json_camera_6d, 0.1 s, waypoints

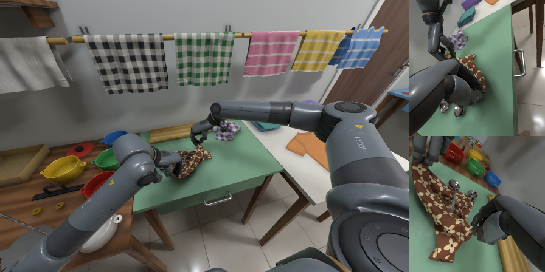R -29 34 690, -8 76 64, -99 -11 1, 0, tips 17 46 120, 24 57 124, 6 50 122, -14 43 56. L -116 150 532, -3 79 61, -62 47 -63, 0, tips 17 -44 122, 24 -57 124, 6 -55 123, -14 -43 57. Base. Head -17 40. Camera 1319, 0 -77 -64
{"right": {"position": [-0.029, 0.034, 0.690], "rotation": [-0.083, 0.638, -0.766, -0.994, -0.113, 0.013], "gripper": 0.000, "thumb": [0.017, 0.046, 0.120], "index": [0.024, 0.057, 0.124], "middle": [0.006, 0.050, 0.122], "ring": [-0.014, 0.043, 0.056]}, "left": {"position": [-0.116, 0.150, 0.532], "rotation": [0.786, 0.401, -0.471, -0.618, 0.466, -0.634], "gripper": 0.000, "thumb": [0.017, -0.044, 0.122], "index": [0.024, -0.057, 0.124], "middle": [0.006, -0.055, 0.123], "ring": [-0.014, -0.043, 0.057]}, "base": [0.000, 0.000, 0.000], "head": [-0.302, 0.699]}

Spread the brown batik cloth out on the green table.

{"right": {"position": [0.003, 0.028, 0.665], "rotation": [-0.059, 0.633, -0.772, -0.995, -0.095, -0.002], "gripper": 0.000, "thumb": [0.020, 0.062, 0.113], "index": [0.023, 0.044, 0.119], "middle": [0.006, 0.045, 0.119], "ring": [-0.013, 0.042, 0.057]}, "left": {"position": [-0.119, 0.143, 0.534], "rotation": [0.777, 0.407, -0.480, -0.629, 0.467, -0.622], "gripper": 0.000, "thumb": [0.020, -0.064, 0.113], "index": [0.023, -0.044, 0.119], "middle": [0.006, -0.046, 0.119], "ring": [-0.013, -0.042, 0.057]}, "base": [0.000, 0.000, 0.000], "head": [-0.306, 0.699]}
